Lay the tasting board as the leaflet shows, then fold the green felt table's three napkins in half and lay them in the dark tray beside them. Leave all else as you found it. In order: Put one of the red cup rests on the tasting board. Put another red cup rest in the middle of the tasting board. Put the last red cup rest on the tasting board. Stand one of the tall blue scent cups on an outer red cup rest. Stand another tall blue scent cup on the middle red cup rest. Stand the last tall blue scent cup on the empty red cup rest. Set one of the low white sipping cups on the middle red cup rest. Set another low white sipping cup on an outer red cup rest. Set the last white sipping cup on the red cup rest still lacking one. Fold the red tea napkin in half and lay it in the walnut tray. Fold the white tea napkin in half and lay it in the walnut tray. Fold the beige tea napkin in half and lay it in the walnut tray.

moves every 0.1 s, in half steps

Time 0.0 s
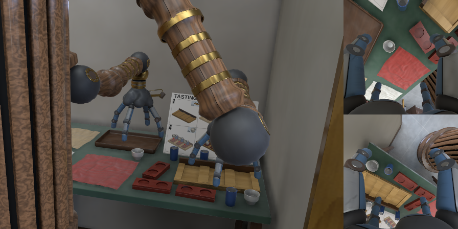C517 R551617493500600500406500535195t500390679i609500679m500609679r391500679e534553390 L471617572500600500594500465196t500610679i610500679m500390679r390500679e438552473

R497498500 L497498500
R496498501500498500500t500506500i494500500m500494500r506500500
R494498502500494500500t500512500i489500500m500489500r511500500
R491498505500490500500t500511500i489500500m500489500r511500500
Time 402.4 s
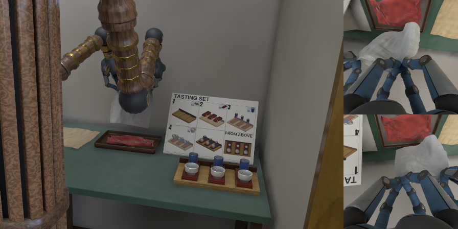C517 R480588647496591541445463575000t500496677i513499669m504516675r489506678e472572525 L443591654525590536427542447009t500519675i514500677m504491673r496504681e372567547

R513494533505502491500 L515506532505500493500
R513494533505502491500 L516506533505498493500
R513494533504500489500 L515508532507498492500
R513496533504500489500 L514510530507498492500
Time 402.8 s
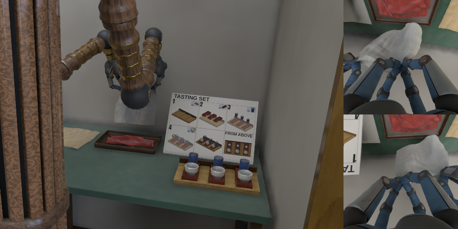C517 R484588655503590544443466575000t500496677i513499669m504516675r489506678e473569529 L447593661529587539429548448009t500519675i514501677m504491673r496504681e373565550

R512504531505500491500 L513514528505498493500
R511510530507500489500 L514518527506498495500
R513516526507500489500 L512524524508498494500
R512518524508500491500 L511528520508498494500
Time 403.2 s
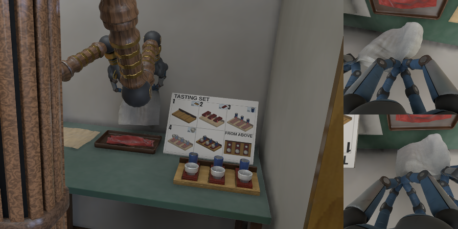C517 R487591662509588547441467573000t500496677i513499669m504516675r489506678e473568532 L451598668532584543432552449009t500519675i514501677m504491673r496504681e374564551

R509524521508500491500 L509530518508498494500
R507528515507500489500 L509530518506498495500
R504532505 L506534511505500496500
R501534494 L504536502503500497500
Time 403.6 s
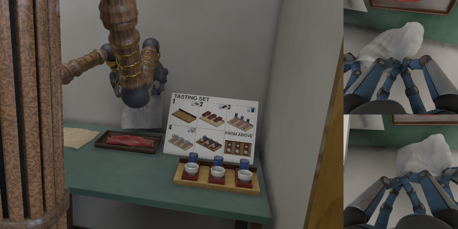C517 R489597665513586550439468572000t500496677i513499669m504516675r489506678e473569530 L453605672534582546434556450009t500519675i514501677m504491673r496504681e374564551

R498530481500500500500 L498536488
R494524474498500501500 L497530480499500498500
R492516468496502501500 L493524472497502500500
R491510463493502501500 L491516466496502501500
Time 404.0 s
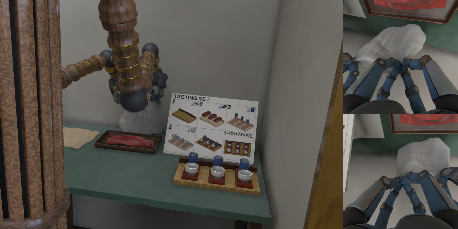C517 R488603659513587548440469573000t500496677i513499669m504516675r489506678e472572526 L453612667535582545434555450009t500519675i514501677m504491673r496504681e373566548

R492504461493500501500 L492510461493502501500
R492502461493500501500 L492504461493502501500
R492500461493500501500 L490502459493502501500
R492502461493500501500 L490504459493502501500
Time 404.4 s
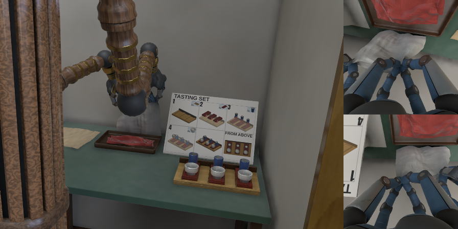C517 R486604651513589543440472575000t500496677i513499669m504516675r489506678e471574522 L451613659535585540433553448009t500519675i514501677m504491673r496504681e370569544

R492502461493500501500 L492502461493502501500
R492502461493500501500 L490502459493502501500
R492504461491500502500 L490502459493504501500
R492506461491502502500 L492504461491504502500
